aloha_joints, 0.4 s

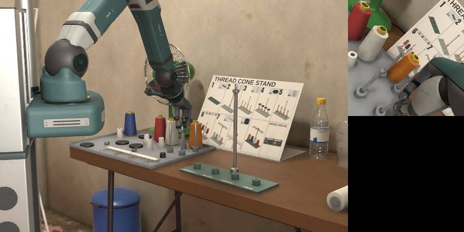R joints -44 41 114 -13 0, 446 387 841, 0 0 -100, 73 69 0, 0, tips 15 37 125, 16 57 126, 6 43 75. Torso joints 643. Base. Camera 114 -1384 1233, 17 97 -19, 99 -17 0
[-0.759, 0.722, 1.996, -0.225, 0.000, 0.00, 0.015, 0.037, 0.125, 0.016, 0.057, 0.126, 0.006, 0.043, 0.075, 0.643, 0.000, 0.000, 0.000]

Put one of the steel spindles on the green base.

[-0.757, 0.669, 2.014, -0.190, -0.002, 0.00, 0.016, 0.048, 0.121, 0.018, 0.046, 0.122, 0.006, 0.043, 0.070, 0.643, 0.000, 0.000, 0.000]
